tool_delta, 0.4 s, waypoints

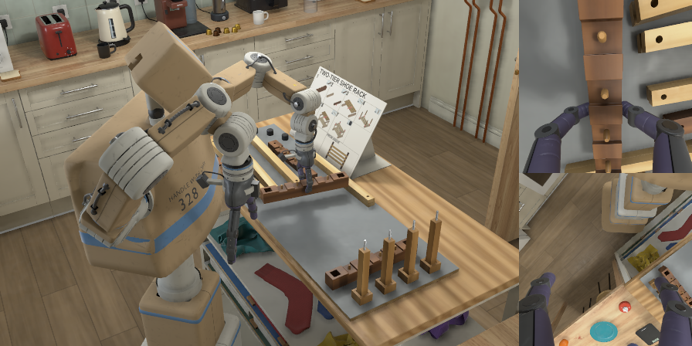R -71 751 968, 0 100 0, 29 0 96, 126, tips 0 -74 146, 0 74 147. L 99 1084 1647, 0 100 0, -27 0 96, 31, tips 0 24 145, 0 -23 146. Base. Camera 1161, -3 53 85, 100 5 0

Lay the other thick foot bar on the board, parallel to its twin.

R499500500i500500500 L524529526500500475485t500468485i500545473 B500500500
